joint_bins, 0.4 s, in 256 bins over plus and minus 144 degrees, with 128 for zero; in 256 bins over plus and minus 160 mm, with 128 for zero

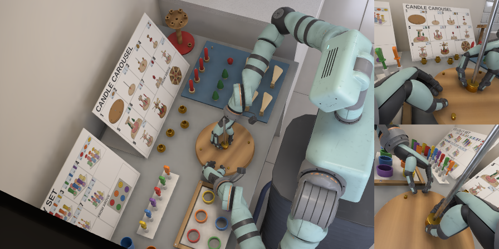R joints 57 45 -82 113 51 -43 71, 363 -8 838, -25 26 -93, 76 64 -2, 20, tips 11 23 104, 19 55 105, 3 56 105. L joints 5 40 -39 122 33 -45 81, 361 78 839, 0 -70 -72, -100 0 -1, 16, tips 13 -25 105, 18 -54 105, 4 -53 105. Torso joints 287. Base. Camera 105 699 2453, 23 -41 -89, -93 -35 -8

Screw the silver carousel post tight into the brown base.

108 112 142 133 112 80 174 15 129 128 128 128 128 128 128 128 128 128 128 128 128 128 128 128 58 128 128 128 128 128 128 128 128 128 128 128 128 128
